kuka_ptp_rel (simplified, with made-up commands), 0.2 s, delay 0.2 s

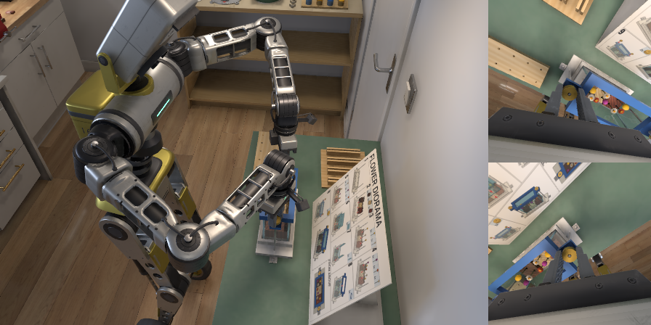R joints 74 26 -79 97 77 -95 86, 440 -77 164, 0 0 -100, -30 -95 0, 25. L joints 97 42 -108 111 -90 76 -87, 407 157 164, 0 1 -100, 43 -90 -1, 27. Torso joints 466. Base. Camera 581 -750 1065, -23 67 -71, 95 30 -2

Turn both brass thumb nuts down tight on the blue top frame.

R: PTP_REL {A1 -0.61, A2 -0.52, A3 0.78, A4 -0.44, A5 -0.60, A6 -0.96, A7 24.91}
R: GRIP(17.1)
L: PTP_REL {A1 0.04, A2 0.07, A3 -0.13, A4 -0.07, A5 0.13, A6 -0.15, A7 -24.84}
L: GRIP(17.1)
